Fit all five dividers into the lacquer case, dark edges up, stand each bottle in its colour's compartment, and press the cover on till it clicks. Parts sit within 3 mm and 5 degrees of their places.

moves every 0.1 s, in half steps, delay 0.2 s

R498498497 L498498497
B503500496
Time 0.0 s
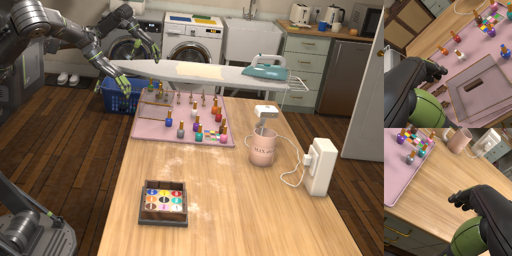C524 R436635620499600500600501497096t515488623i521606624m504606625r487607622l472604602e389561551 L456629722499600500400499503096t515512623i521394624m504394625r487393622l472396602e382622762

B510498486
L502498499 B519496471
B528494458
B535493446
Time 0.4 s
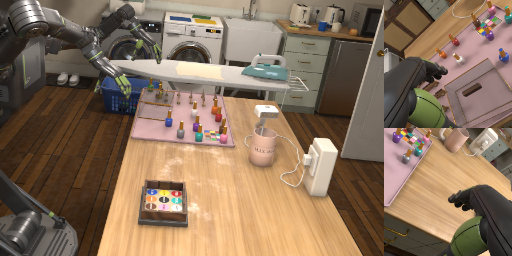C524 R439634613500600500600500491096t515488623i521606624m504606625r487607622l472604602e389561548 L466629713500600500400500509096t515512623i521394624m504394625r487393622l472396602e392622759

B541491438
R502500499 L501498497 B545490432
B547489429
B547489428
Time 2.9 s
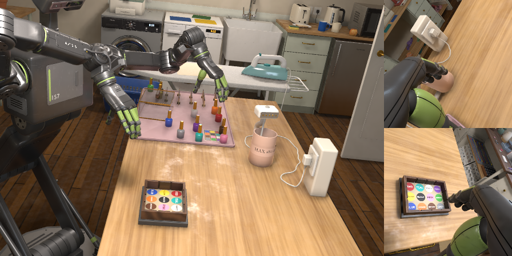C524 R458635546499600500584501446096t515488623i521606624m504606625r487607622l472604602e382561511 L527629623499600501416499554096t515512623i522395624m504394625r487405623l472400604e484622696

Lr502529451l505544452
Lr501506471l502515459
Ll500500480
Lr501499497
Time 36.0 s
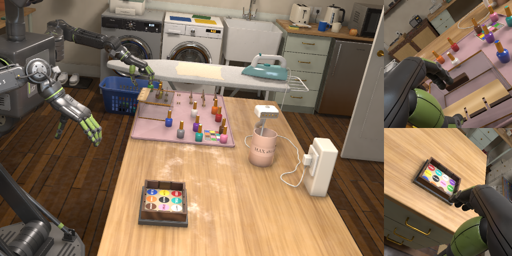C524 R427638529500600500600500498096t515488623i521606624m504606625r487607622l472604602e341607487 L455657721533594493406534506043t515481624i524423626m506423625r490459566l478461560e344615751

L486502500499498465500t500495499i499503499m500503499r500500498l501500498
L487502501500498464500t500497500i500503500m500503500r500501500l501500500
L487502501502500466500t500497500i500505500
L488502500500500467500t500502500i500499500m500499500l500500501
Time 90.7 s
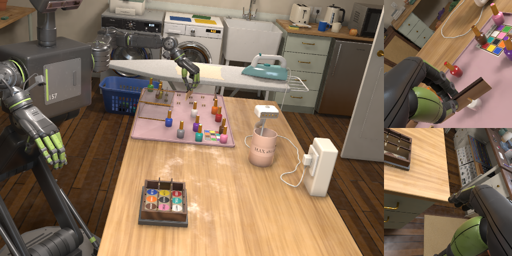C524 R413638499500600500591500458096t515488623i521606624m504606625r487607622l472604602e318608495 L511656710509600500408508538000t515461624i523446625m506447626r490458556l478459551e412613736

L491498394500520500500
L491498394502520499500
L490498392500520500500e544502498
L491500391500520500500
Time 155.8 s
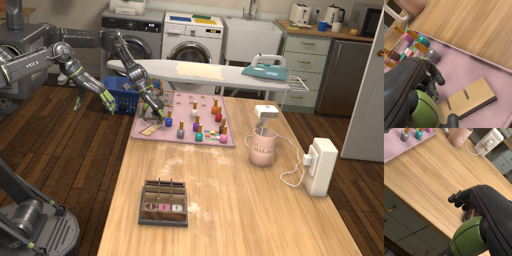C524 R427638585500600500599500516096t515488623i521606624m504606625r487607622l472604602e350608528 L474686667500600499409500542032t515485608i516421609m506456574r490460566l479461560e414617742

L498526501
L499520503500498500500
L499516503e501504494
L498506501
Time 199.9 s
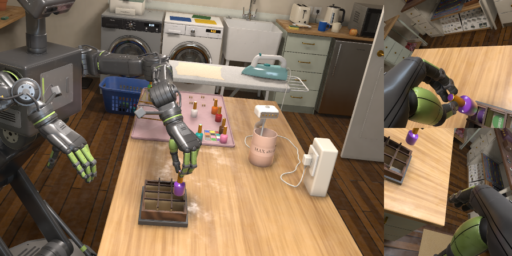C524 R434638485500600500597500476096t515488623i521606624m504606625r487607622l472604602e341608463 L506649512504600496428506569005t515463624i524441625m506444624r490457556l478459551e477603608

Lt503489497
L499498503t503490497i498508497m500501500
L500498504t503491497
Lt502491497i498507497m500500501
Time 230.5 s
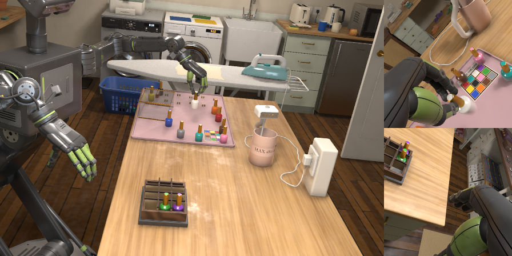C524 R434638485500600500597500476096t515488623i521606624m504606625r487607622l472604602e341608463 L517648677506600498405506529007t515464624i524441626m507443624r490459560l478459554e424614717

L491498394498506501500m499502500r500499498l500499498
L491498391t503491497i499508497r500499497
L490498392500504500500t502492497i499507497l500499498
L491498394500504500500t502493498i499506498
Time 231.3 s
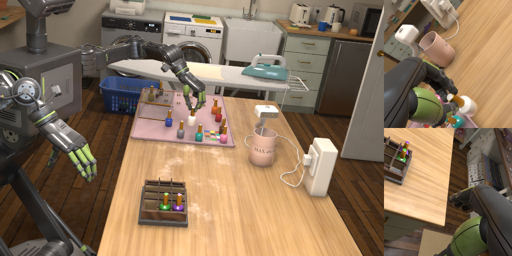C524 R434638485500600500597500476096t515488623i521606624m504606625r487607622l472604602e341608463 L514648629506600498407506535006t515464624i524441626m506444624r490458557l478458551e450613705

L489498395500504500500e571494433
L489496395t503489497i498510497m500502500e568492425
L490498397500504500500e562490422
L491498394499506498500
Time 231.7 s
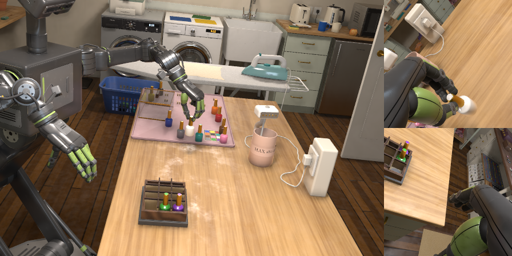C524 R434638485500600500597500476096t515488623i521606624m504606625r487607622l472604602e341608463 L512648603506600498408506538006t515463624i524441626m506445624r490457556l478458551e466611690

L490498397499504498500t503491497i499508497m500501499
L489496395498504501500t503493498i499507498m501500500
L489498395500504500500t502495499i499506498m501499500r500500501
L489496395499504498500r500501501l501501501e531490397
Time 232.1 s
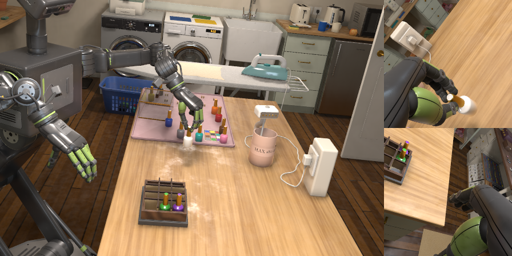C524 R434638485500600500597500476096t515488623i521606624m504606625r487607622l472604602e341609462 L511648579505600497409506542006t515464624i524441626m506444624r490457556l478458551e478609670

L489496395499504498500t502496499m500499500r500501502l501501502e522488402
L490496397499506498500i499505498r500501502
L490498397t501496499i499504499r500501503l501501502
L491498398498504501500l500501502
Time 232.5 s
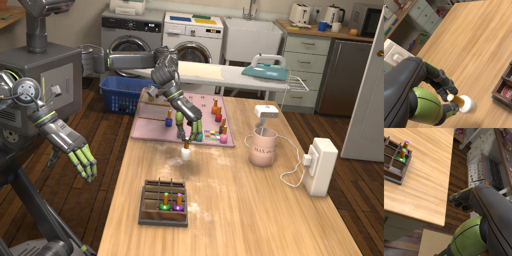C524 R434639484500600500597500476096t515488623i521606624m504606625r487607622l472604602e341608463 L509648558506600497411506544007t515465625i524441626m506443624r490458558l478459553e483607647

L490498397498504501500t501494498i499505498e493496397
L491498401499504498500l500500501e486494402
L491498408499504498500i499505498e481498412
L494498428t502493498i498506498m500501499l501499500
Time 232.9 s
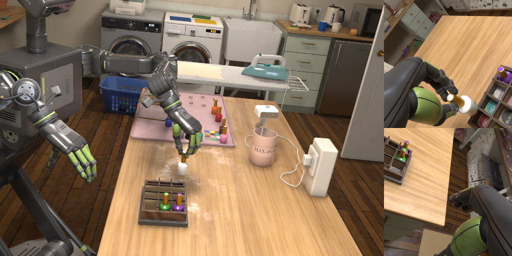C524 R434639484500600500597500476096t515488623i521606624m504606625r487607622l472604602e341608463 L507648532505600498412506547007t514464624i524441625m506443624r490459560l478460555e482607625

L497500454499502498500t503490497i498508498m500503499r500500498l500499498
L499500479t503489497
Lt503488496i498509497m500503499r500499497
Lt503489497l500499498
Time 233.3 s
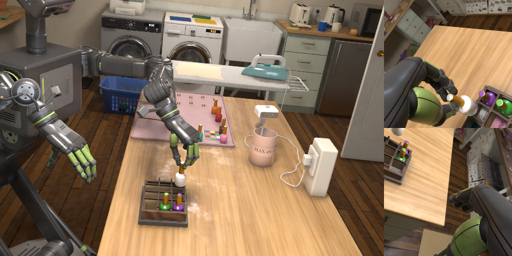C524 R434638484500600500597500476096t515488623i521606624m504606625r487607622l472604602e341608462 L506649522505600497413506548006t515464624i524441626m506444624r490458558l478459553e479607613

Lt502494498i499506498m499500500
hold
Lt502495498i499505498m500499500r499500501l501500501
Lt502495499i499506498l501501502
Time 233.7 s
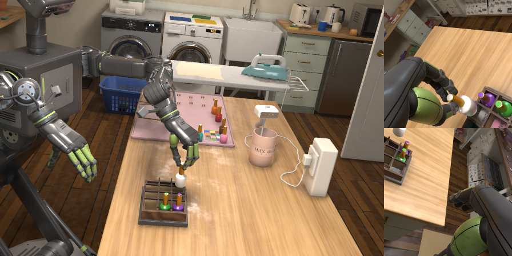C524 R434638485500600500597500476096t515488623i521606624m504606625r487607622l472604602e341608463 L507649522505600497413506548007t515464624i524441626m506444624r490458557l478458551e479607613

L499496506t502493499m500501500
L498496508t503491498i499507498m500502500l500501500
L499496506t503490497m500503499r500500499l500499499
Lt503492498m500502499r500499498
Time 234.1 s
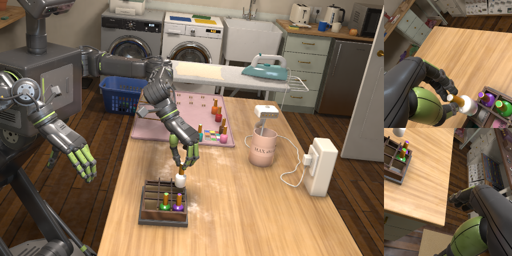C524 R434639484500600500597500476096t515488623i521606624m504606625r487607622l472604602e341608463 L506649523505600497413506548007t515464625i524441626m506444624r490458558l478459553e479607614

Lt502495498i498506498m500500499r500500499
Lt502497499i498505498m500499500l501500500
L498508504r500501502l501501501
L497522507498500501500t502495499i499506498l501501502
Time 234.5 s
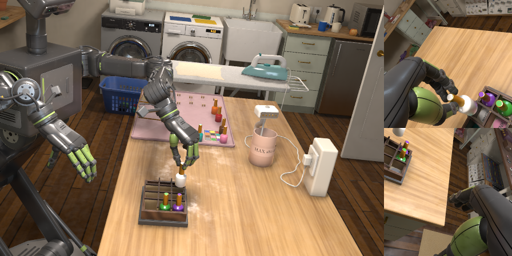C524 R434639484500600500597500476096t515488623i521606624m504606625r487607622l472604602e341608463 L506649523506600497413506548007t515465624i524441626m506444624r490458557l478458552e479607614

L499538510t502492498i499507498m500501500
L499548510497500499500t502490497r500500499l500500499
L498548508497500499500r500499498
L498542504t502492498e501518502
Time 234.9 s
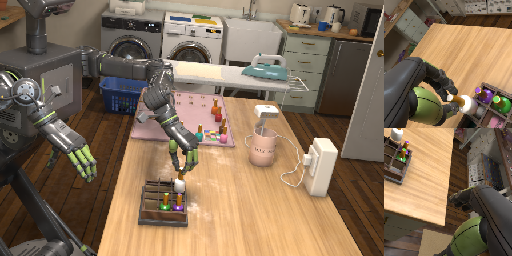C524 R434638485500600500597500476096t515488623i521606624m504606625r487607622l472604602e341608463 L506658524505600496413507548007t515464624i524441626m506444624r490458558l478459553e480612616

L499540503l500499499
L499542503t502493498
L499538503t502494498i499506498
L499530503l501500501
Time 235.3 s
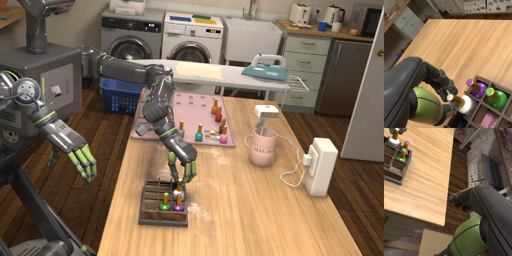C524 R434639484500600500597500476096t515488623i521606624m504606625r487607622l472604602e341608463 L506668524505600496413507548007t515464625i524441626m506444624r490457557l478458552e480617616

L499516503t502495498m500500501r500501501l501501501
Lm500500501
Lt502492498i498507498m500501500
Lt502491498m500502499r500499499
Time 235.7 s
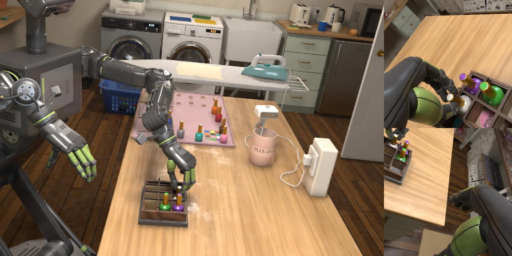C524 R434638485500600500597500476096t515488623i521606624m504606625r487607622l472604602e341608463 L506671524505600495413507548007t515464624i524441626m506444625r490458558l479459553e480619616

Lt502492498r500499499l500499499
Lt501497499i500503499m500501500l500500499
Lt500501500i500499500m500499501r500501501l500500501
Lt500503500i500497500m500496501r500501501l500501501
Lt500505500i500495500m500494500
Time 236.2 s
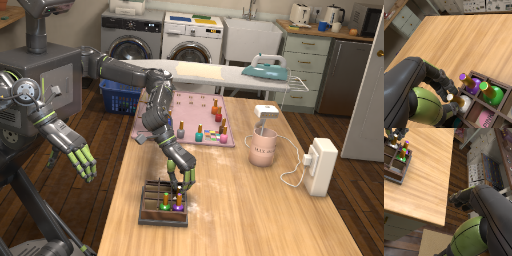C524 R434639485500600500597500476096t515488623i521606624m504606625r487607622l472604602e341608462 L506671524505600495413507548008t515465624i525440626m506444625r490458558l478459552e480619616

Lt500506500i500495500m500492500r500500502l501501502
Lt500504500r500500503l501502503
Li499499499r500500504l501502503
Lr500500504l501501503
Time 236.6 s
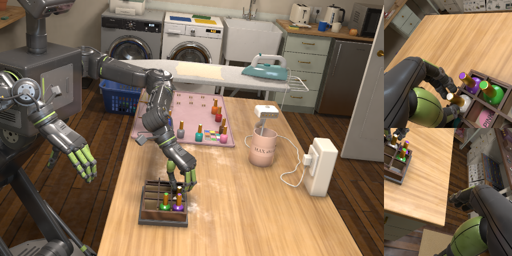C524 R434639484500600500597500476096t515488623i521606624m504606625r487607622l472604602e341608463 L506672524505600495413507548020t515471624i524435626m506436625r490458560l479461555e480620616

L498486504r500500502l500500502
L498474504r500500502l500500502
L498464516r500500502
L500460533t500502500i500498501m500498500l500500502
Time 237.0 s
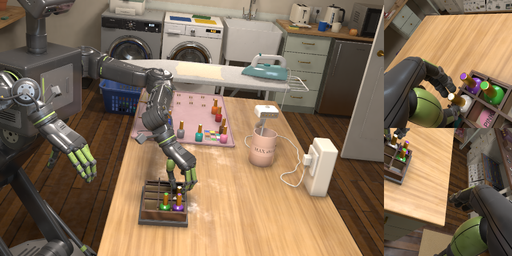C524 R434638484500600500597500476096t515488623i521606624m504606625r487607622l472604602e341608463 L506669524505600495413507548020t515471624i524435625m506436625r490459563l479461558e480618616

L500466562r500501501e515476557
L499482591t500502500i500498500m500498500r500501501
L499492605
L499496608
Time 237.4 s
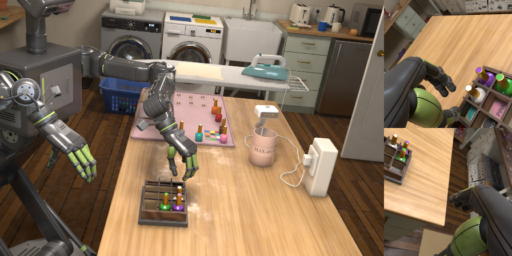C524 R434638484500600500597500476096t515488623i521606624m504606625r487607622l472604602e341608463 L506663537506600495413507548024t515472624i524434626m506434625r490459565l478462559e483614629

L497498606
L497498606e493494600
L497498606e484492601
L499498608e475498602
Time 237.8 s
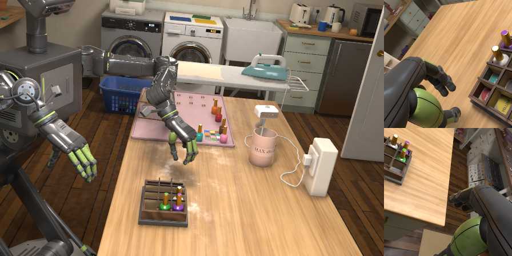C524 R434638485500600500597500476096t515488623i521606624m504606625r487607622l472604602e341608463 L506662563506600495413508548025t515473624i524433625m506433625r490460566l478461559e483614652

L499500608e468500602
L499500605
L500500607
L499498605
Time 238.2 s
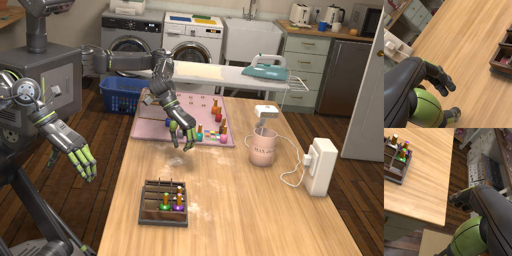C524 R434638485500600500597500476096t515488623i521606624m504606625r487607622l472604602e341608463 L506662584506600495413507548025t515473624i524433625m506433625r490460566l478461559e476614675

L499498605
L497500606502500499500
L497500606
L499498605
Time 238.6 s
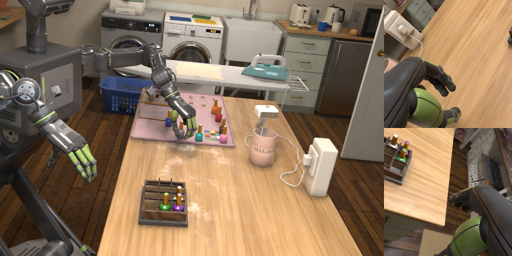C524 R434638485500600500597500476096t515488623i521606624m504606625r487607622l472604602e341608463 L506662610506600496413507548025t515473624i524433625m506433625r490460566l478461559e461615696

L499498605
L499500605
L499502605
L500502603
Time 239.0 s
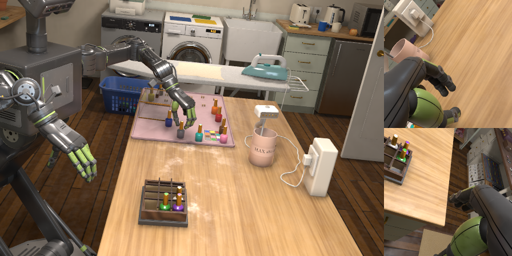C524 R434638485500600500597500476096t515488623i521606624m504606625r487607622l472604602e341608463 L505663633506600496413507548025t515473624i524433625m506433625r490460566l478461559e442614710

L501506597e427500531
L501512585e440504522
L499514560e461502513
L500516536e477500505
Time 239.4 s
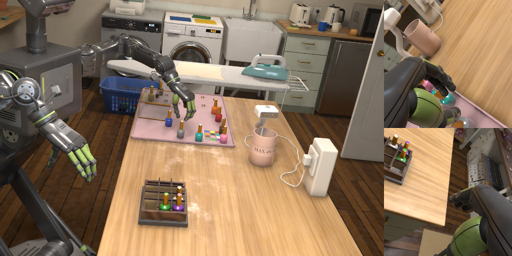C524 R434638485500600500597500476096t515488623i521606624m504606625r487607622l472604602e341609463 L505665654506600496413507548025t515473624i524433625m506433625r490460566l478461559e425614717

L501512516
hold
L501498497502500499500
hold
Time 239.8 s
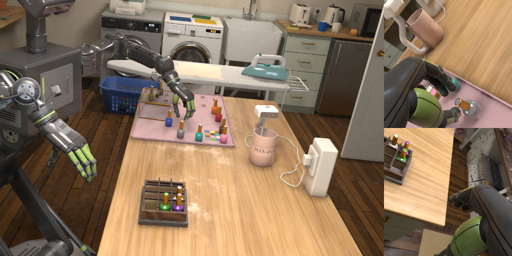C524 R434638485500600500597500476096t515488623i521606624m504606625r487607622l472604602e341608463 L505667657506600496413507548025t515473624i524433625m506433625r490460566l478461559e422614718

hold
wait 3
L500500496
hold
hold
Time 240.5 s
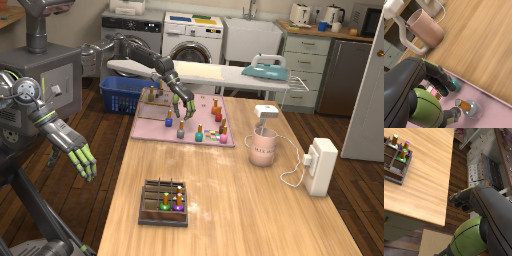C524 R434638485500600500597500476096t515488623i521606624m504606625r487607622l472604602e341608463 L505667657506600497413507548025t515473624i524433625m506433625r490460566l478461559e423614717

hold
L503510501
L507524503t500499500m500501500
L504530502t501494499i500502500m500503499
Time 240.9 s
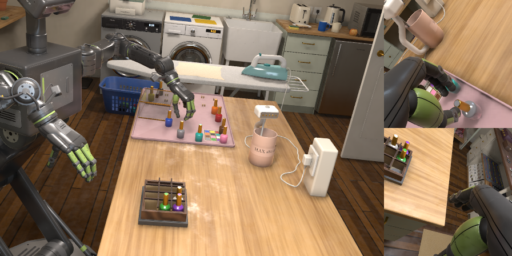C524 R434638485500600500597500476096t515488623i521606624m504606625r487607622l472604602e341608463 L505668656506600497413507548025t515473624i524433625m506433625r490460566l478461559e423614717

L501526502t500498500i500503500m500502500
L500514500t501493499m500503499l500499499
Lt500502500i500499500m500499500l500499500
Lt500501500i500500501m500500501
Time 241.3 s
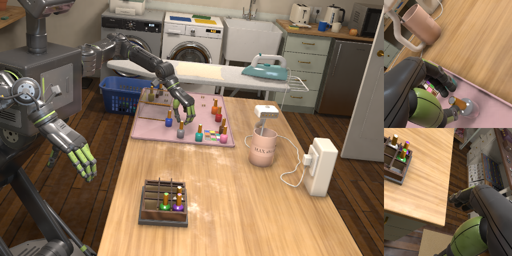C524 R434638485500600500597500476096t515488623i521606624m504606625r487607622l472604602e341608463 L506673657506600496413507549019t515470624i524435625m506435625r490460566l478461559e424614717

Lt499498501i500504501m500504501
Lt500497500i500505500
Lt500496500i500507499m500506499
Lt500499500i500503499m500501499
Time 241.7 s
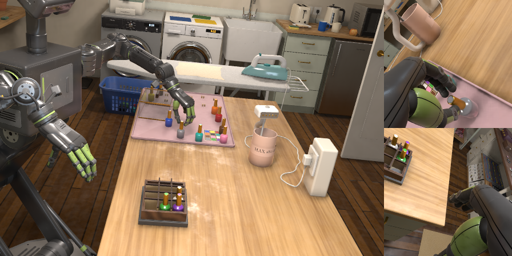C524 R434638485500600500597500476096t515488623i521606624m504606625r487607622l472604602e341608463 L506673657506600497413507549017t515469624i524437626m506437626r490460566l478461559e424614717

Lt500495499i500504499m500503499
Lt501487496i499506498m500505498r500500497l501500498
Lt502481493i498509497m499509496
Lt502486495m500505497l501500497
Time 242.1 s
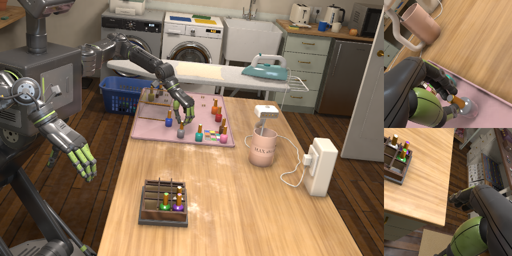C524 R434638485500600500597500476096t515488623i521606624m504606625r487607622l472604602e341608463 L506673657506600497413507549008t514465624i524441625m506443625r490460565l478461559e424614717

Lt502490497m500503499r500500497
L500488500l501500498
L500478500r500500497l500500498
L500470500r500500497l500500498
